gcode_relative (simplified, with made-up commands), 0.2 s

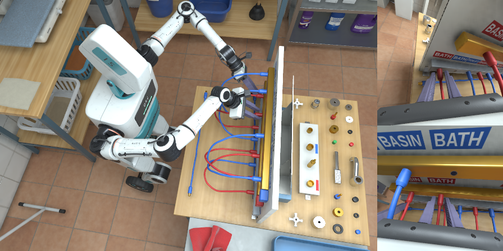R 621 129 984, 61 23 -76, 15 -97 -17, 28. L 593 309 873, 70 -28 -66, 13 -85 50, 28. Base. Camera 607 -512 2159, -20 38 -90, 95 31 -8

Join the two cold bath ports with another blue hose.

T1 G91 G1 X-4.8 Y-1.8 Z5.8
T2 G91 G1 X-4.1 Y2.1 Z5.0
